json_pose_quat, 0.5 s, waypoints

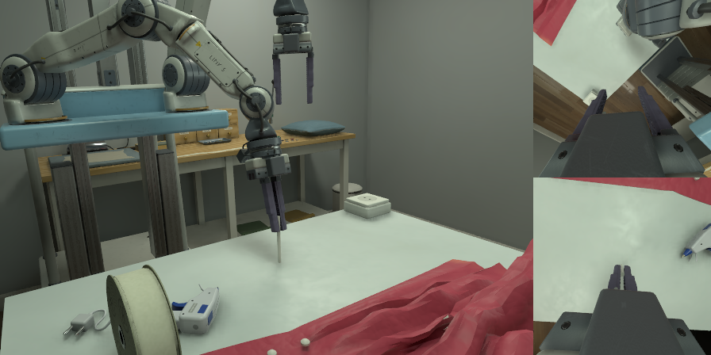R 739 180 967, 26 0 -97, 0 -100 0, 5. L 627 306 1206, 0 0 -100, -65 -76 0, 58. Camera 1362 -214 1242, -83 50 -23, 52 85 -4
{"right": {"position": [0.739, 0.180, 0.967], "rotation": [0.001, 0.991, -0.002, 0.131], "gripper": 0.005}, "left": {"position": [0.627, 0.306, 1.206], "rotation": [0.000, -0.937, 0.349, 0.001], "gripper": 0.058}}

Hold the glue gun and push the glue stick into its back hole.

{"right": {"position": [0.730, 0.163, 1.009], "rotation": [-0.044, 0.983, 0.056, 0.168], "gripper": 0.000}, "left": {"position": [0.642, 0.280, 1.187]}}
